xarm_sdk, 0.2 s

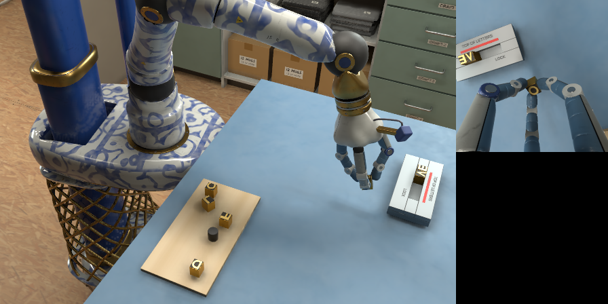R 571 -184 947, 31 -10 -94, -82 -54 -21, 19, tips 0 -17 146, 15 9 146, -15 9 146. Base. Camera 504 -903 1604, -21 72 -66, 96 27 0
arm.set_servo_cartesian([571.0, -183.7, 946.6, -167.3, -14.5, -59.8])
arm.set_gripper_position(111)
arm.move_thumb(0.0, -17.0, 146.3)
arm.move_index(14.6, 8.9, 146.4)
arm.move_middle(-15.3, 8.9, 146.4)
base.move(0.0, 0.0, 0.0)

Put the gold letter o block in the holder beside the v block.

arm.set_servo_cartesian([623.2, -152.6, 941.2, -166.9, -10.0, -65.4])
arm.set_gripper_position(23)
arm.move_thumb(0.0, -8.4, 142.3)
arm.move_index(3.7, 2.2, 140.5)
arm.move_middle(-5.0, 2.3, 141.1)
base.move(0.0, -0.1, 0.0)
